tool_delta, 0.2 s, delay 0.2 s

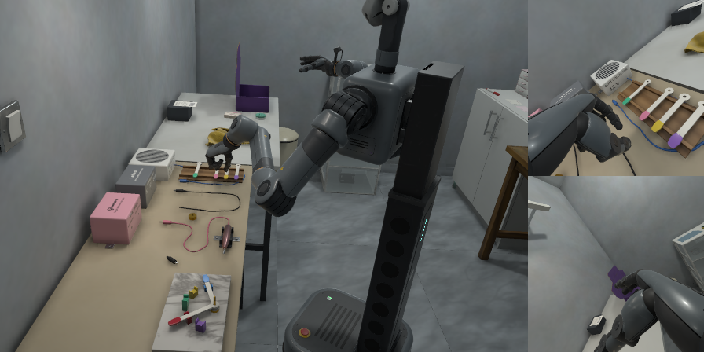R 188 433 1853, -96 26 13, 11 -10 99, 96, tips 17 -13 122, 29 106 123, 6 107 125, -18 107 121. L -123 727 1427, 8 99 13, 97 -4 -26, 4, tips 26 -29 124, 25 -63 124, 6 -36 73, -12 -33 68. Camera 818, 2 46 89, 100 -5 0

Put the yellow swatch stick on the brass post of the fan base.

R500500500500500500500 L599485529508500478501t500500500i500500500m500500501r500500501
